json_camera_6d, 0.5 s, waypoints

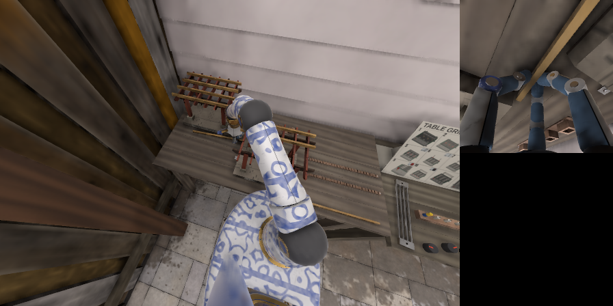R 42 -92 977, 11 42 90, 23 -89 39, 5, tips 0 -16 146, 7 5 144, -5 5 146. Base. Camera 825, 0 -49 -87
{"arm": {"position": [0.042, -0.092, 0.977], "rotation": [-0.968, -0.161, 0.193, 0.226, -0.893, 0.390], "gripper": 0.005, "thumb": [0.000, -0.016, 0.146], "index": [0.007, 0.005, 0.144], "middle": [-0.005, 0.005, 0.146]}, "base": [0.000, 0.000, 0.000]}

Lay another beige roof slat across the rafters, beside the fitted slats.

{"arm": {"position": [0.035, -0.088, 0.976], "rotation": [-0.993, -0.025, 0.118, 0.071, -0.913, 0.402], "gripper": 0.000, "thumb": [0.000, -0.005, 0.141], "index": [-0.003, -0.001, 0.138], "middle": [0.005, -0.003, 0.139]}, "base": [0.000, 0.000, 0.000]}
